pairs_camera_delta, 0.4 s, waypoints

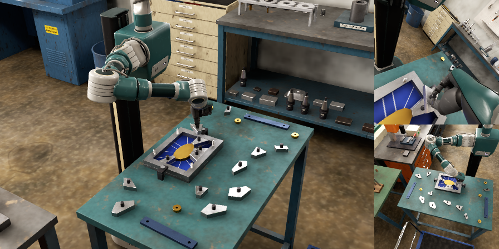R 42 -6 1680, 3 84 53, 17 -53 83, 2, tips 15 33 125, 16 56 126, 7 45 63, -10 43 56, -22 42 51. Base. Camera 993, -3 -85 -53

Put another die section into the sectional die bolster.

position x=-26 y=+14 z=+9 rotation rx=+0.8 ry=+20.7 rz=+12.9 grip=-2 thumb thumb_x=+1 thumb_y=+12 thumb_z=-4 index index_x=+2 index_y=-13 index_z=-4 middle middle_x=+0 middle_y=+0 middle_z=+1 ring ring_x=+0 ring_y=+0 ring_z=+0 little little_x=+1 little_y=+0 little_z=+1 | base forward=+0 left=+0 turn_left=+0.0
